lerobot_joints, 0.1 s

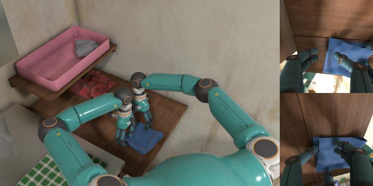R joints 106 22 -92 53 -67 84 7, 529 3 842, -25 2 -97, -72 -67 17, 40, tips 0 -29 145, 12 28 146, -12 28 147. L joints 91 47 -71 98 -89 89 23, 454 88 861, -13 -1 -99, 68 -73 -8, 40, tips 0 29 146, 12 -28 147, -12 -28 147. Torso joints 443. Base. Camera -289 255 1848, 70 -21 -68, -27 -96 2
{"right_j1.pos": 106.3, "right_j2.pos": 22.3, "right_j3.pos": -92.0, "right_j4.pos": 52.6, "right_j5.pos": -67.2, "right_j6.pos": 83.6, "right_j7.pos": 6.6, "right_grip.pos": 32, "right_thumb_x.pos": 0.0, "right_thumb_y.pos": -29.2, "right_thumb_z.pos": 145.2, "right_index_x.pos": 11.5, "right_index_y.pos": 27.9, "right_index_z.pos": 146.3, "right_middle_x.pos": -11.5, "right_middle_y.pos": 28.1, "right_middle_z.pos": 146.7, "left_j1.pos": 91.3, "left_j2.pos": 46.9, "left_j3.pos": -71.1, "left_j4.pos": 98.0, "left_j5.pos": -89.1, "left_j6.pos": 88.8, "left_j7.pos": 23.2, "left_grip.pos": 32, "left_thumb_x.pos": 0.0, "left_thumb_y.pos": 29.4, "left_thumb_z.pos": 145.6, "left_index_x.pos": 11.5, "left_index_y.pos": -28.0, "left_index_z.pos": 146.5, "left_middle_x.pos": -11.5, "left_middle_y.pos": -27.9, "left_middle_z.pos": 146.6, "t1.pos": 442.7, "forward.pos": 0.0, "left.pos": 0.0, "turn_left.pos": 0.0}

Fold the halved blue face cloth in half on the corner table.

{"right_j1.pos": 106.3, "right_j2.pos": 22.2, "right_j3.pos": -92.0, "right_j4.pos": 52.5, "right_j5.pos": -67.1, "right_j6.pos": 83.7, "right_j7.pos": 6.6, "right_grip.pos": 32, "right_thumb_x.pos": 0.0, "right_thumb_y.pos": -29.4, "right_thumb_z.pos": 145.8, "right_index_x.pos": 11.5, "right_index_y.pos": 28.1, "right_index_z.pos": 146.2, "right_middle_x.pos": -11.5, "right_middle_y.pos": 28.1, "right_middle_z.pos": 146.7, "left_j1.pos": 92.5, "left_j2.pos": 44.6, "left_j3.pos": -72.1, "left_j4.pos": 94.7, "left_j5.pos": -88.0, "left_j6.pos": 91.4, "left_j7.pos": 22.7, "left_grip.pos": 32, "left_thumb_x.pos": 0.0, "left_thumb_y.pos": 28.9, "left_thumb_z.pos": 144.9, "left_index_x.pos": 11.5, "left_index_y.pos": -27.8, "left_index_z.pos": 147.1, "left_middle_x.pos": -11.5, "left_middle_y.pos": -27.7, "left_middle_z.pos": 147.2, "t1.pos": 442.6, "forward.pos": 0.0, "left.pos": -0.1, "turn_left.pos": 0.0}
